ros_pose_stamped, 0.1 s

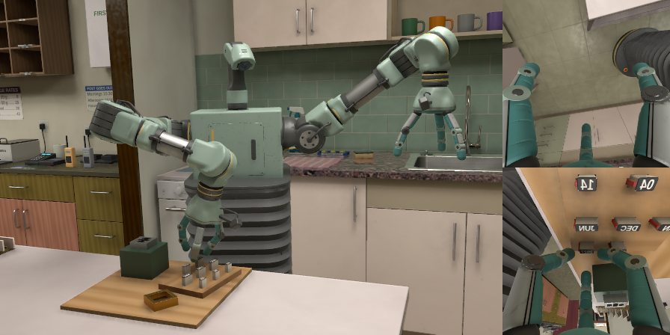R 423 -78 60, -14 -27 -95, 56 -82 15, 40, tips 0 -29 147, 24 14 147, -24 14 147. L 396 494 290, 0 0 -100, 0 -100 0, 142, tips 0 82 147, 71 -41 147, -71 -41 147. Camera 1620 144 463, -98 -7 -16, -6 100 -3
right_pose: {position: {x: 0.4231, y: -0.0777, z: 0.0601}, orientation: {x: 0.947, y: 0.281, z: -0.108, w: 0.112}}
right_gripper: {position: 0.0403}
right_thumb: {thumb_x: 0.0000, thumb_y: -0.0286, thumb_z: 0.1466}
right_index: {index_x: 0.0242, index_y: 0.0139, index_z: 0.1468}
right_middle: {middle_x: -0.0242, middle_y: 0.0139, middle_z: 0.1467}
left_pose: {position: {x: 0.3959, y: 0.4943, z: 0.2896}, orientation: {x: 1.000, y: 0.000, z: -0.001, w: 0.001}}
left_gripper: {position: 0.1421}
left_thumb: {thumb_x: 0.0000, thumb_y: 0.0820, thumb_z: 0.1466}
left_index: {index_x: 0.0711, index_y: -0.0410, index_z: 0.1465}
left_middle: {middle_x: -0.0711, middle_y: -0.0410, middle_z: 0.1465}

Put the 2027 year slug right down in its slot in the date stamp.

right_pose: {position: {x: 0.4234, y: -0.0775, z: 0.0495}, orientation: {x: 0.947, y: 0.282, z: -0.106, w: 0.112}}
right_gripper: {position: 0.0407}
right_thumb: {thumb_x: 0.0000, thumb_y: -0.0285, thumb_z: 0.1466}
right_index: {index_x: 0.0246, index_y: 0.0141, index_z: 0.1469}
right_middle: {middle_x: -0.0245, middle_y: 0.0142, middle_z: 0.1468}
left_pose: {position: {x: 0.3959, y: 0.4943, z: 0.2895}, orientation: {x: 1.000, y: 0.000, z: -0.001, w: 0.001}}
